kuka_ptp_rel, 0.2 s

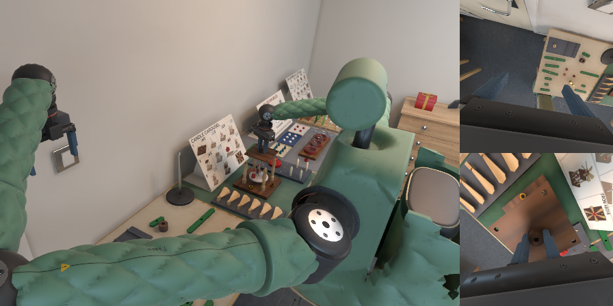R joints 49 90 -63 115 -96 76 138, 567 -609 221, 1 0 -100, 93 -37 1, 27. L joints 110 58 -91 102 103 -103 46, 741 363 575, 0 0 -100, 0 -100 0, 110. Torso joints 769. Base. Camera -8 764 1051, 42 -75 -50, -85 -52 6

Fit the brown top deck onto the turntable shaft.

R: PTP_REL {A1 -1.07, A2 -0.57, A3 -0.65, A4 -0.56, A5 -0.98, A6 -1.45, A7 0.14}
R: GRIP(17.4)
